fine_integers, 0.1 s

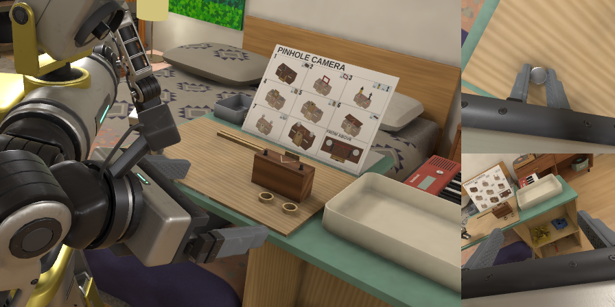R 291 -366 410, 68 66 -33, 65 -74 -15, 110. L 152 521 25, 10 29 -95, 95 -32 0, 23. Base. Camera 271 -811 684, 6 89 -44, 100 -3 9
29086,-36604,41034,-21109,-6690,-13977,11000,15201,52106,2514,-23882,-17127,-3791,2316,0,0,0

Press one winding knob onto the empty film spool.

29087,-36601,41032,-21109,-6690,-13976,11000,15204,52100,2512,-23867,-17144,-3788,41,2,-1,-1
